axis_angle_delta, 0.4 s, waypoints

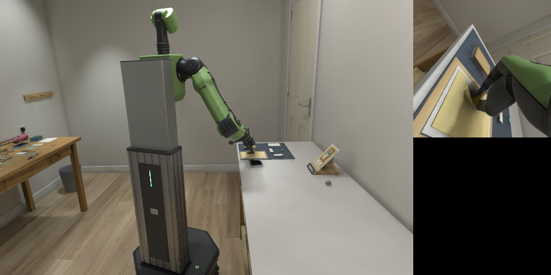R 392 -382 18, 27 -40 -88, 95 28 16, 4, tips 13 34 123, 16 62 125, 7 45 64, -10 41 59. Base. Camera -1149 -761 561, 88 40 -27, 40 -92 -4

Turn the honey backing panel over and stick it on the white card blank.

position: 0.7 0.0 -0.1; rotation: -0.99 0.14 -0.04 0.7; gripper: 2.4; thumb: 0.6 -1.8 0.1; index: 0.0 0.8 0.0; middle: 0.0 -0.3 0.7; ring: 0.0 -0.1 0.6
base: 0.0 0.0 0.0
